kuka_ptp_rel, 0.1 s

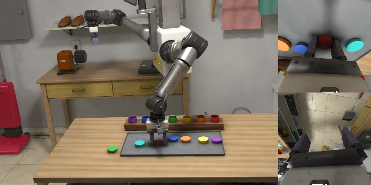R joints 125 51 -101 109 -64 98 -123, 453 -251 330, 0 0 -100, 0 -100 0, 94. L joints 7 112 -55 94 117 -45 53, 259 700 25, 0 0 -100, 96 -29 0, 43. Torso joints 341. Base. Camera 546 2113 763, -14 -93 -33, -98 18 -8

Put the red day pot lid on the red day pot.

R: PTP_REL {A1 0.07, A2 -0.03, A3 0.04, A4 -0.09, A5 0.07, A6 0.09, A7 -0.03}
L: PTP_REL {A1 -0.33, A2 0.49, A3 0.20, A4 0.13, A5 0.58, A6 0.01, A7 -0.32}
L: GRIP(38.0)
SET_torso({t1 -0.9})
